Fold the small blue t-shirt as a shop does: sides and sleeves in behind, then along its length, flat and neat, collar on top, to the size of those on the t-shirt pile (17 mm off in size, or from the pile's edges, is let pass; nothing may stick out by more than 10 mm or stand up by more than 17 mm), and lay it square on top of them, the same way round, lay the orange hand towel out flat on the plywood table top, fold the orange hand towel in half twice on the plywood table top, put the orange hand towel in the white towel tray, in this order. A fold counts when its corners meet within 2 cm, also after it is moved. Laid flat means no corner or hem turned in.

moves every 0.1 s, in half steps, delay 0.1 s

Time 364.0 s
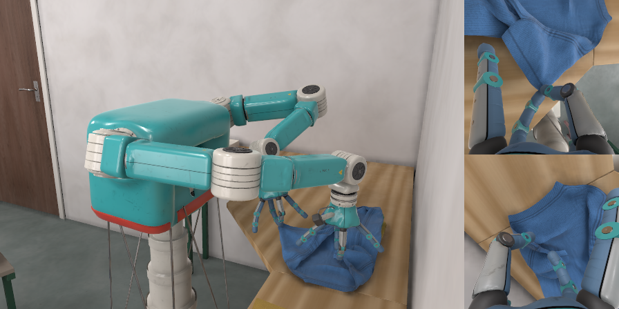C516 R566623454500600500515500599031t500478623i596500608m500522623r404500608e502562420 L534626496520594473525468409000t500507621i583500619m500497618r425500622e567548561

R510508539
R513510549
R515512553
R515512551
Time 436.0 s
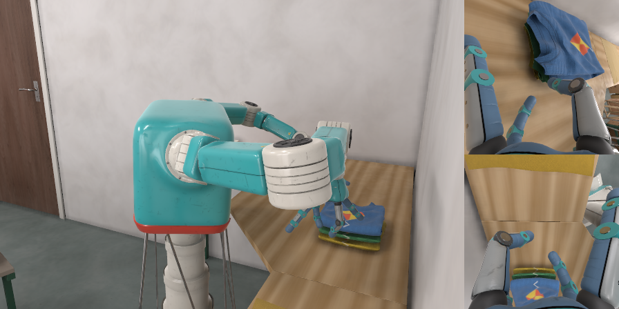C516 R554603445500600500465500594034t500476623i597500608m500524623r405500610e524547379 L583624556528561426522421443029t500521623i594500610m500479624r404500608e518573645

L512510473
L514506467
L514502465e530498474
L512500471
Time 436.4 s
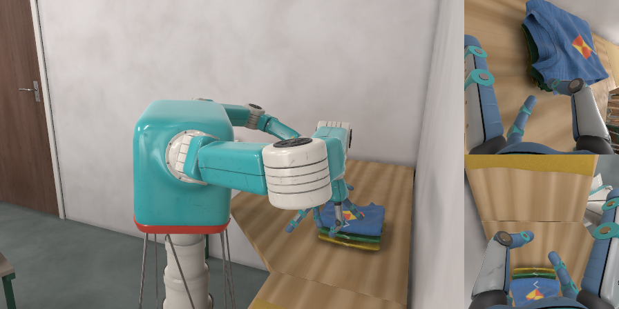C516 R554603445500600500465500594034t500476623i597500608m500524623r405500610e524547379 L586627549528561426522421443027t500520623i595500610m500480624r404500608e524575639

L507498476
L503498486
hold
hold
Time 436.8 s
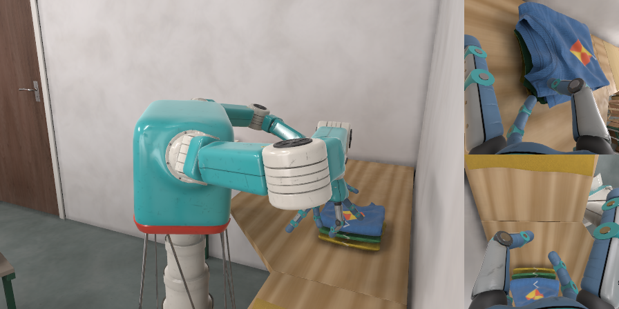C516 R554603445500600500465500594034t500476623i597500608m500524623r405500610e524548379 L588627545528561426522421443027t500520623i595500610m500480623r404500608e526575637

Lt500499500i502500498m500501500
Lt500496498i501500499m500507497r501500501
Lt500491496i499500501m500514494r503500502
Lt500488494i496500503m500518490r505500504
Lt500489494i495500504m500516491r505500504
Lt500505503i504500497m500494504r497500498
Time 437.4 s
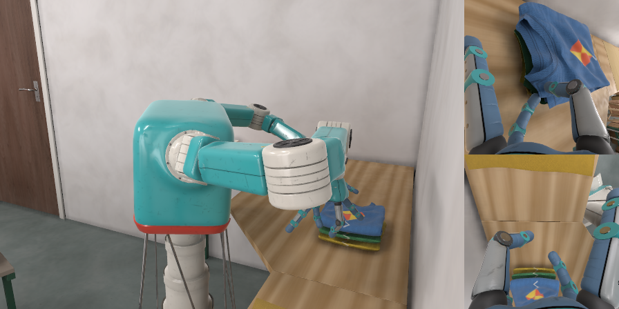C516 R554603445500600500465500594034t500476623i597500608m500524623r405500610e524548379 L588627545528561426522421443007t500512620i593500612m500492618r407500610e526575637

Lt500499500i502500498m500502500r499500499
Lt500491495i499500500m500513492r503500502
Lt500482488i495500504m500524482r505500504
Lt500484490i495500504m500521484r505500504
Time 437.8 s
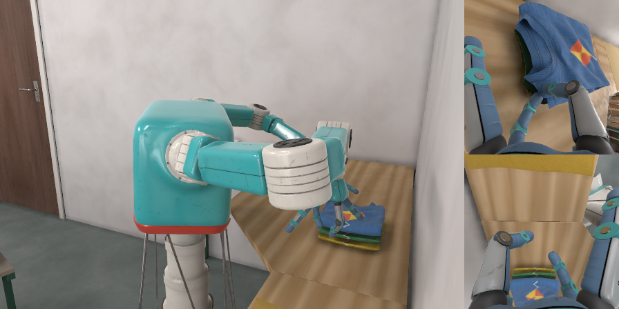C516 R554603445500600500465500594034t500476623i597500608m500524623r405500610e524548379 L588627545528561426522421443000t500509619i591500612m500496617r408500612e526575637

Lt500483489i494500504m500522482r506500504
L500498500t500482488i494500504m500523481r506500504
Li494500504m500524480r506500504
L498500500t500482487i494500503m500525479r506500503
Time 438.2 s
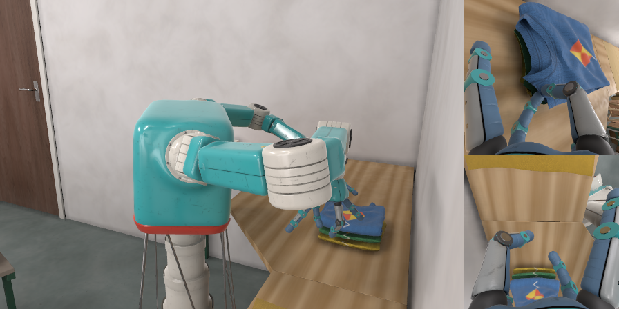C516 R554603445500600500465500594034t500476623i597500608m500524623r405500610e524548379 L588627545528561426522421443000t500509619i586500617m500495618r414500616e526575637

Li495500503r506500503
Lt500481486i496500502r506500503
Li496500502
Lm500526478r503500502
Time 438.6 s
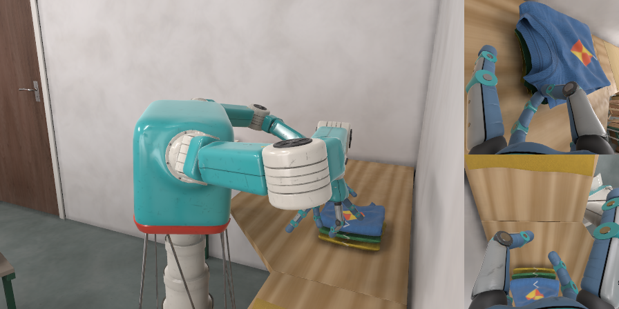C516 R554603445500600500465500594034t500476623i597500608m500524623r405500610e524548379 L588628545528561426522421443000t500508620i579500620m500495618r421500620e526575637

Li497500501r503500502
Li498500501r502500501
hold
Lm500526477
Li499500500
hold
L494496502
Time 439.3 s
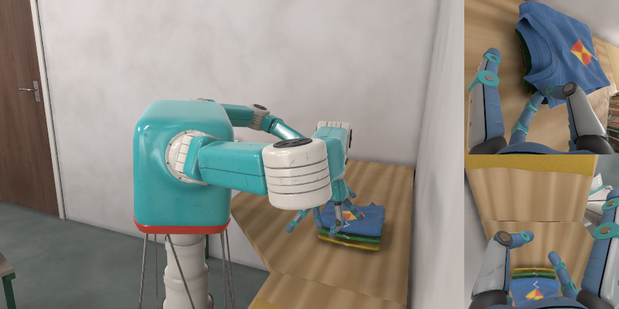C516 R554603445500600500465500594034t500476623i597500608m500524623r405500610e524548379 L588628545528561426522421443000t500508620i575500622m500495619r425500622e526575637

L488496503
L486498503
L486498503
L486496503
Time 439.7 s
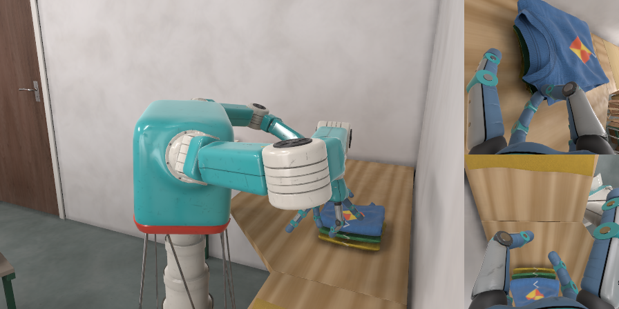C516 R554603445500600500465500594034t500476623i597500608m500524623r405500610e524548379 L586628546528561426522421443000t500508620i575500622m500495619r425500622e525574638

L486496503
hold
hold
hold
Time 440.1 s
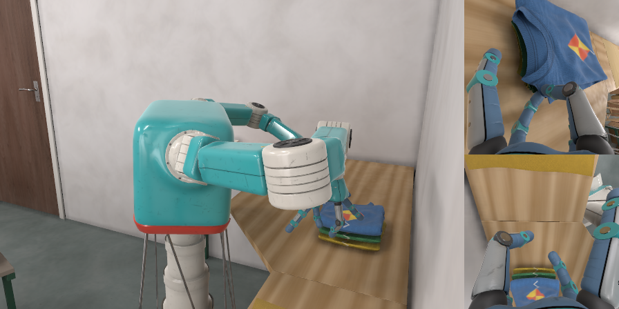C516 R554603445500600500465500594034t500476623i597500608m500524623r405500610e524548379 L584628546528561426522421443000t500508620i575500622m500495619r425500622e524573639

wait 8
Lt500481486m500525478
Lt500485490m500521484
Lt500487492m500518487
Lt500490494i503500499m500514490r497500499
Lt500498499i512500494m500502498r489500494
Lt500507502i519500488m500491503r485500491
L498496500t500509503i515500491m500488504r486500491
Lt500509503i511500492m500486504r487500491
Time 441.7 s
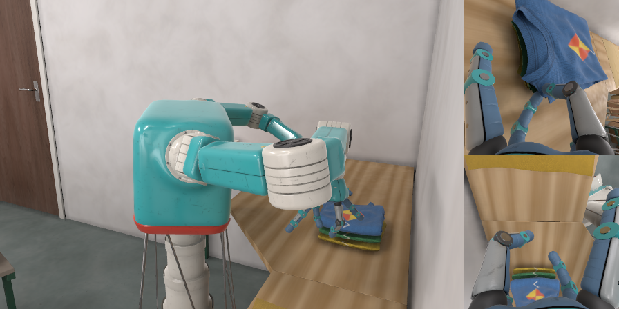C516 R554603445500600500465500594034t500476623i597500608m500524623r405500610e524548379 L584628546528561426522421443011t500514622i590500613m500490621r412500615e524573639

Lt500504501i506500495m500493502r492500494
Lt500502500m500496501
Lt500501500
L496496506
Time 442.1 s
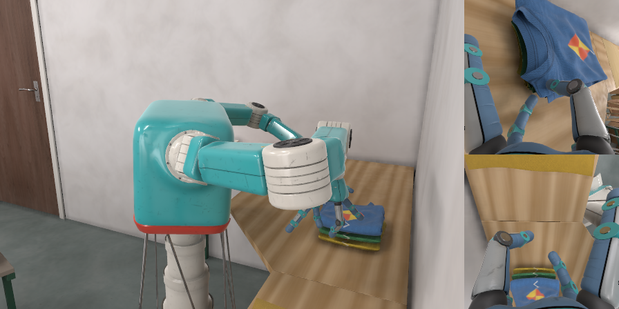C516 R554603445500600500465500594034t500476623i597500608m500524623r405500610e524548379 L584628546528561426522421443022t500518623i596500609m500482623r404500609e524573639

L493496516t500501500m500498500
L489494523t500501500
L484492527t500502500
L485492523t500502500m500498500
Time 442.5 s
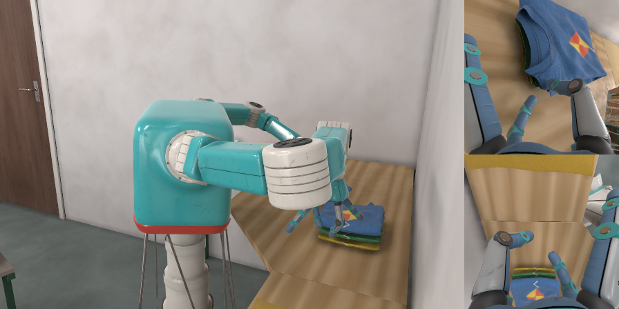C516 R554603445500600500465500594034t500476623i597500608m500524623r405500610e524548379 L582627551528561426522421443026t500519623i596500608m500480623r404500609e521573643

L487492513502502498500t500502500
L488490505508504492500t500503500m500496500
L484488499515506489500t500502500m500498500
L478486495521508485500t500504500m500496500
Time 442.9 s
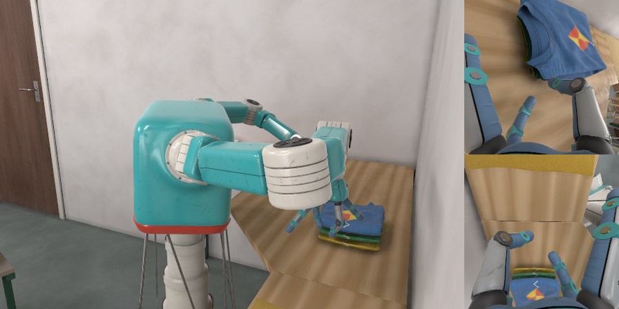C516 R554603445500600500465500594034t500476623i597500608m500524623r405500610e524548379 L579626553529563428518423439031t500522623i596500608m500478623r404500609e519571644

L474486493527510484500t500502500m500498500
L474488493529512482500t500505500m500495500
L472488492529512482500t500502500m500498500
L472490492529512482500t500505500m500495500e513480487
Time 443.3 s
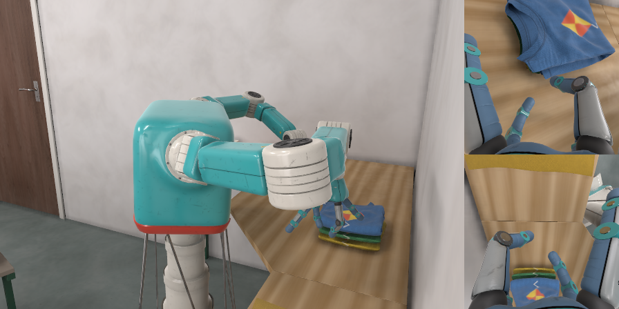C516 R554603445500600500465500594034t500476623i597500608m500524623r405500610e524548379 L574624552532573439503435424038t500526623i596500608m500475623r404500609e521563643

L474492491529512484500t500502500m500498500e515484487
L477494487529514486500t500505500m500494500e521486479
L479496485527514487500t500501500m500498500
L481496481527516489500t500505500m500494500
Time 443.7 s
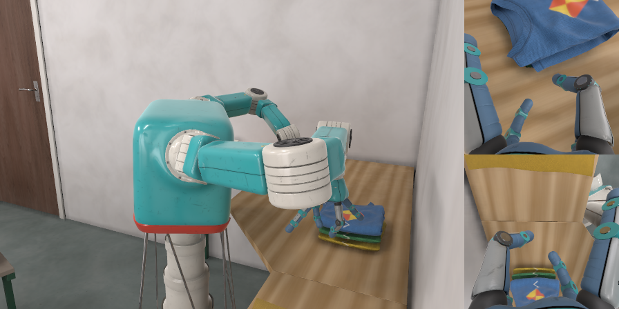C516 R554603445500600500465500594034t500476623i597500608m500524623r405500610e524547379 L569623549537581454487455412047t500531623i596500608m500470623r404500609e525558639

L479500477531518490500t500502500m500498500
L480500471533518490500t500506500m500494500
L480500467533518492500t500502500m500498500
L482502465530518494500t500506500m500494500
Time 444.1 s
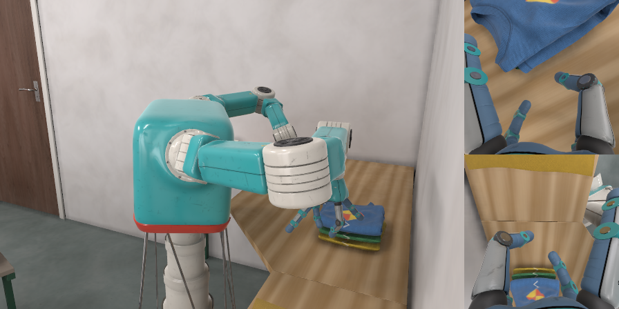C516 R554603445500600500465500594034t500476623i597500608m500524623r405500610e524547379 L565624545537586467474475407055t500535623i596500608m500466623r404500609e531557633

L486502465528518494500t500501500m500498500
L490504465522516493500t500506500m500494500e536484436
Re498496500 L492504469518512495500t500501500m500498500e527488443
L495504474514508499500t500505500m500494500
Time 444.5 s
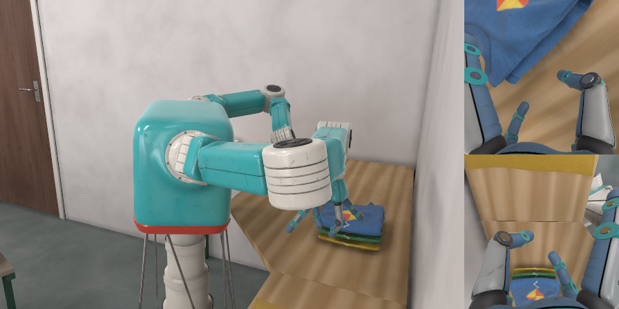C516 R554604445499600500465500594034t500476623i597500608m500524623r405500610e524547379 L562625537538590480461497408065t500539623i596500608m500461623r404500609e541553616

L501504478506504498500m500496500
L507512482
L515514487500500500500
L517514491t500501500
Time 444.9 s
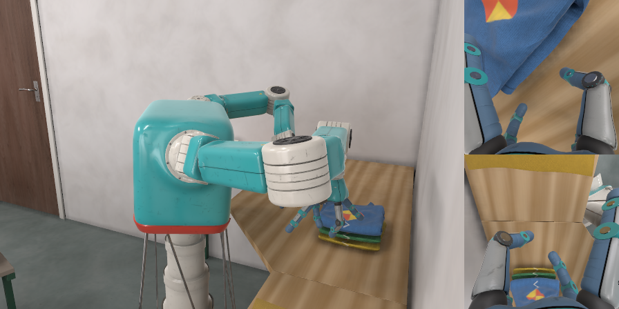C516 R554603445500600500465500594034t500476623i597500608m500524623r405500610e524547379 L564627533539590482459500409071t500542623i596500608m500458623r404500609e543554612

L512510495
L506506496
hold
L500498500
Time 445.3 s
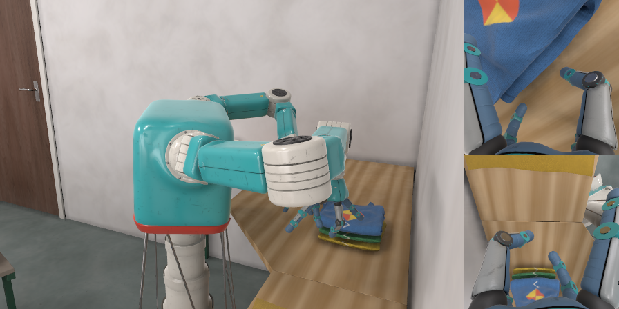C516 R554603445500600500465500594034t500476623i597500608m500524623r405500610e524547379 L566630532538591482459500409072t500543623i596500608m500457623r404500609e544556610

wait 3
L502498498
L504500496
L508500494
L510500493
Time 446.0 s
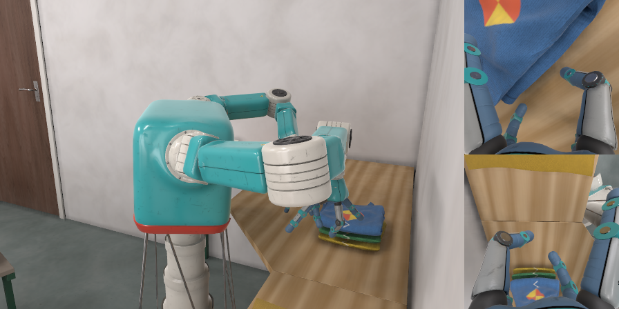C516 R554603445500600500465500594034t500476623i597500608m500524623r405500610e524547379 L567630532539591482459500409072t500543623i596500608m500457623r404500609e544556610

L513498491
L512498493
L512496495
L510496495
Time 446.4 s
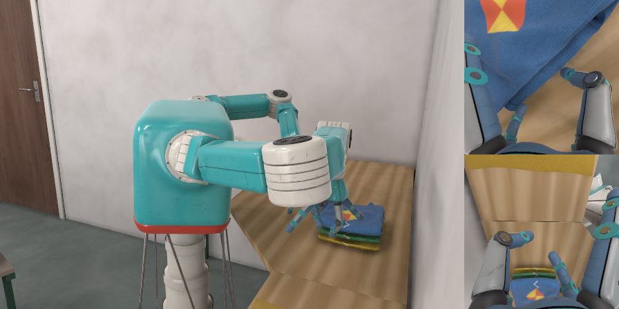C516 R554603445500600500465500594034t500476623i597500608m500524623r405500610e524547379 L570631530538591482459500409072t500543623i596500608m500457623r404500609e545557608

L508496494
L508496494
L506496494
L504496496
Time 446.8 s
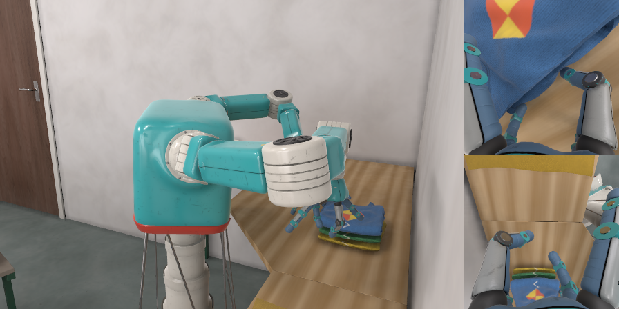C516 R554603445500600500465500594034t500476623i597500608m500524623r405500610e524547379 L572630529538591482459500409072t500543623i596500608m500457623r404500609e545557607

hold
L500498500
hold
hold
Lm500499500
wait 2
L492498504
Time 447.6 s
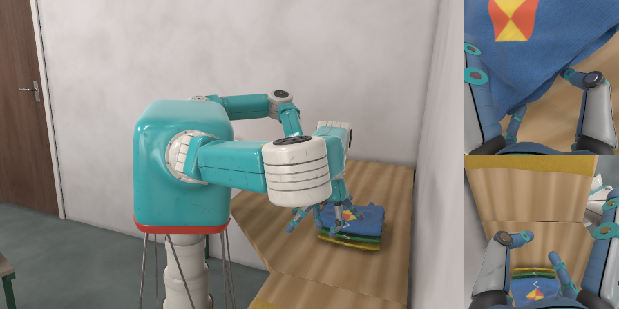C516 R554603445500600500465500594034t500476623i597500608m500524623r405500610e524547379 L573630529539591482459500409072t500543623i596500608m500457623r404500609e545557606

L486498507
L480498507
L474498505
L474498497
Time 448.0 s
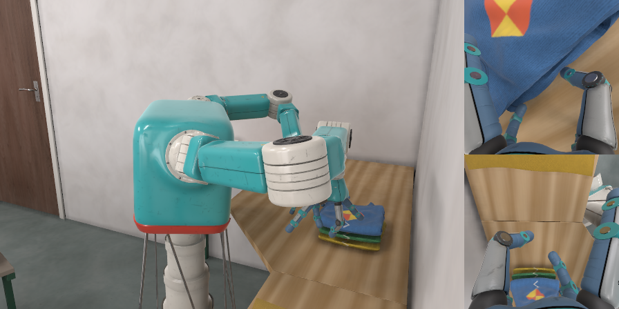C516 R554603445500600500465500594034t500476623i597500608m500524623r405500610e524547379 L570630530539591482459499409073t500543623i596500608m500457623r404500609e545557608

L477498487
L479496475
L482496467
L488496469
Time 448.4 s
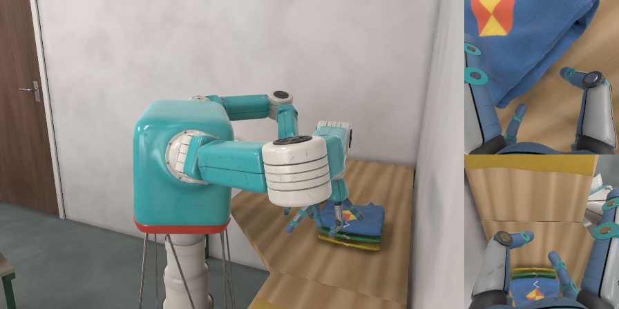C516 R554603445500600500465500594034t500476623i597500608m500524623r405500610e524547379 L566630527538591482459500409073t500543623i596500608m500457623r404500609e546558605

L491498473
L495498486
hold
hold
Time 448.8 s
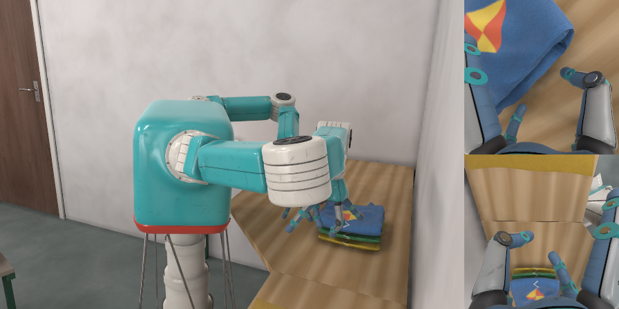C516 R554603445500600500465500594034t500476623i597500608m500524623r405500610e524547379 L564630522539591482459500409073t500543623i596500608m500457623r404500609e547559600

L500498504500500498500t500498500m500503500
L504498508498500496500t500491499i497500502m500513498r501500501
L505498514498500496500t500495500i501500500m500507500r500500499
L507496516498500494500t500493500m500507500e495496516
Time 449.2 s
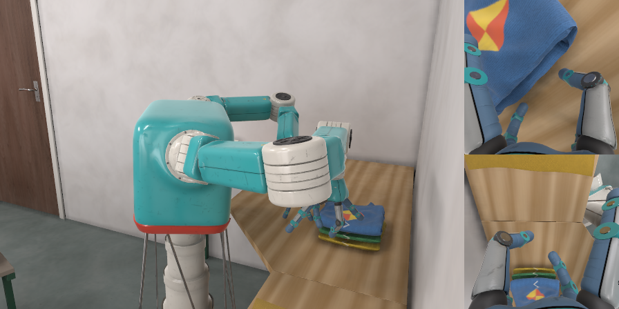C516 R554603445500600500465500594034t500476623i597500608m500524623r405500610e524547379 L565630523540590482459500409062t500538623i595500609m500463623r404500609e547559601

L507496512t500491500m500508500e497492516
L510496509498500496500t500493499i498500502m500511498r499500499e497498510
L510498507t500498500i500500501m500502500r497500497e498502508
L510494505t500496501m500504501r497500497e498498506
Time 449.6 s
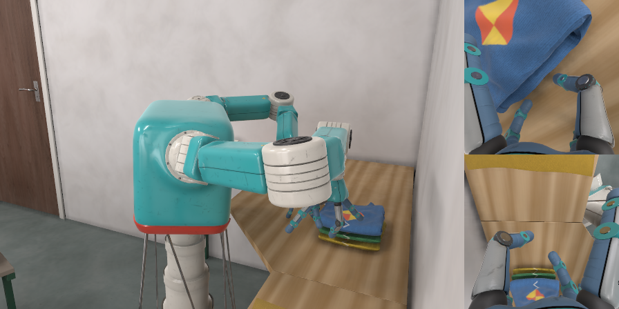C516 R554603445500600500465500594034t500476623i597500608m500524623r405500610e524547379 L567630526543588481459500409044t500530622i596500609m500472622r407500611e546558604

L510496503t500497501e500498502
L512498499t500496500
L512498497t500492497i499500500m500512496r497500498
L510494493t500489496i497500503m500515494r501500501
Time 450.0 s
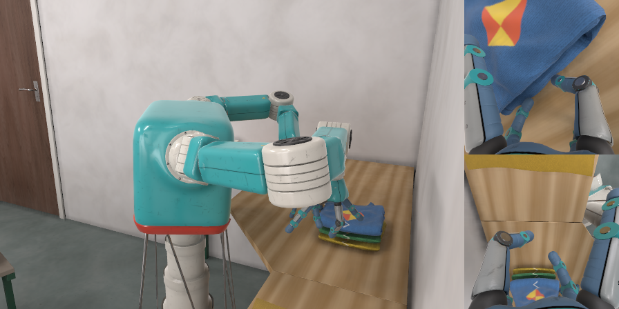C516 R554603445500600500465500594034t500476623i597500608m500524623r405500610e524547379 L569630526543588481459500409039t500527623i595500610m500474623r407500612e546558605

L511496491t500493498i494500505m500510496r504500503
L513496489t500498500i495500504m500503500r506500505
L511496491m500498502
L506496492t500502501i499500501m500496502
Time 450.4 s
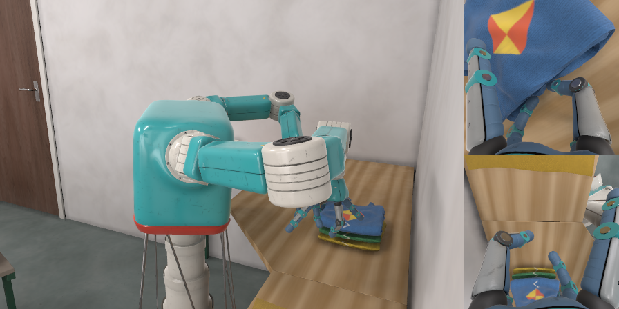C516 R554603445500600500465500594034t500476623i597500608m500524623r405500610e524547379 L572630524543588481459500409021t500519621i589500615m500484620r411500615e547558602

L502498494t500502502i501500499m500497502r499500499
Li503500498m500496502r497500498
L496498500i503500497r496500497
L492498502i504500496r495500496
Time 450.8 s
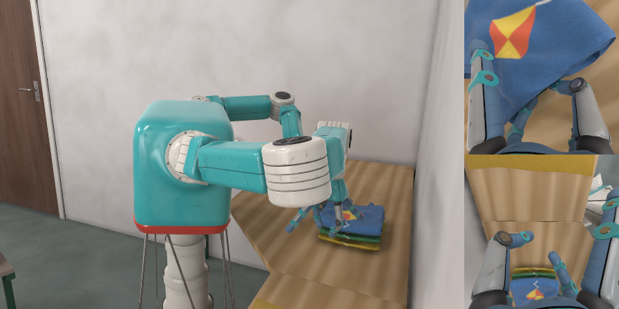C516 R554603445500600500465500594034t500476623i597500608m500524623r405500610e524547379 L573630523543588481459500409024t500520622i589500615m500483621r411500615e547558602

L488498505i505500496
L483496509r497500497
L477496511i505500496m500499501
L475494511t500505500m500494501r497500497
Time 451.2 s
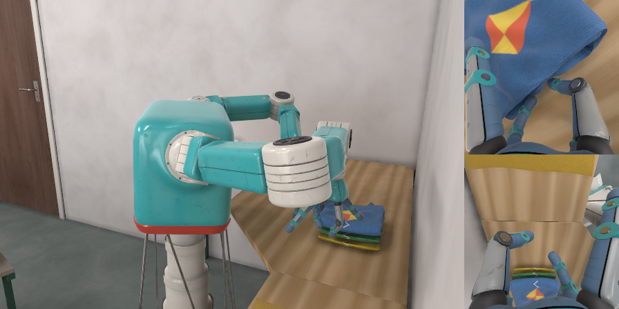C516 R554603445500600500465500594034t500476623i597500608m500524623r405500610e524547379 L570629524543588481459500409027t500520623i592500612m500481622r408500613e546558603

L471488514502500502500i503500497r498500498
L467482516502500504500r497500497
L463476518502500506500i502500498
L463472522504500508500
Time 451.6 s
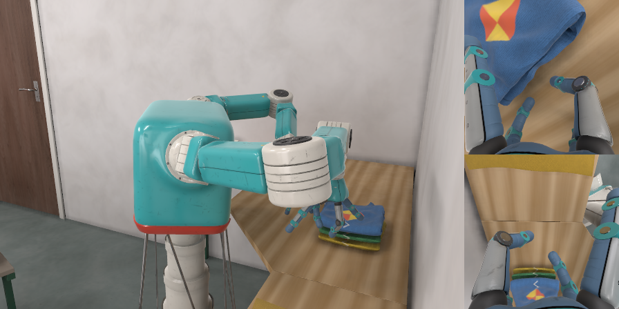C516 R554603445500600500465500594034t500476623i597500608m500524623r405500610e524547379 L563626528541590482459500409037t500525623i593500611m500475623r410500614e545555607

L465470522505500510500i502500498
L467468520505500510500
L469466518505500510500e491466512
L471466518505500512500i502500498e489462509
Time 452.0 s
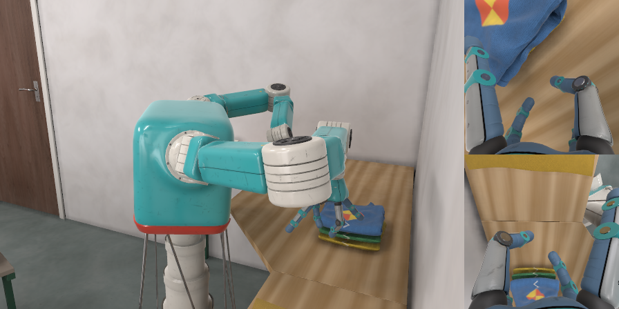C516 R554603445500600500465500594034t500476623i597500608m500524623r405500610e524547379 L556621532535593485459500409037t500525623i593500612m500475623r410500614e544551609

L477472515503500510500e491476512
L483478509502500508500i502500498e493484510
L494486506502500504500i502500498e498492504
L498496502i502500498e500500502
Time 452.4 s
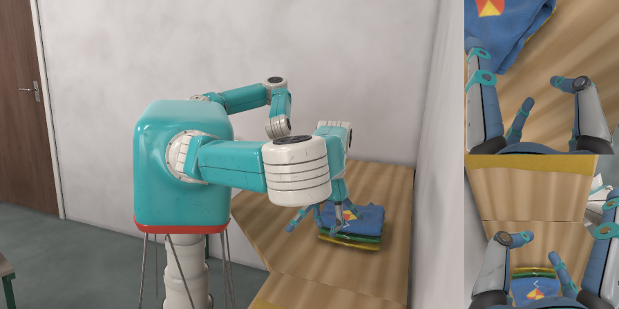C516 R554603445500600500465500594034t500476623i597500608m500524623r405500610e524546379 L552616535528595487459499409037t500525623i592500613m500475623r410500614e542545612

Le500500498
hold
L498496500
L498496502
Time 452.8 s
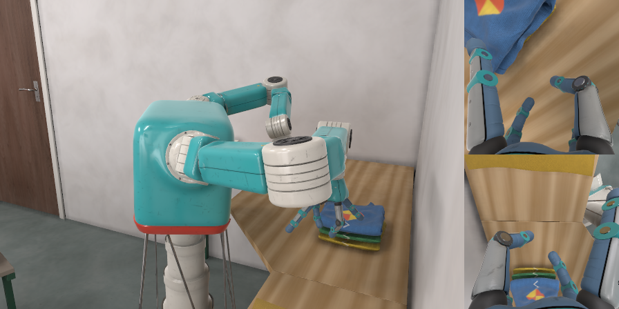C516 R554603445500600500465500594034t500476623i597500608m500524623r405500610e524547379 L552616535528595487459500409037t500525623i590500614m500475623r410500614e542545612

L497490514502500504500
L496482528504500508500
L495474546505500512500
L495466558507500516500
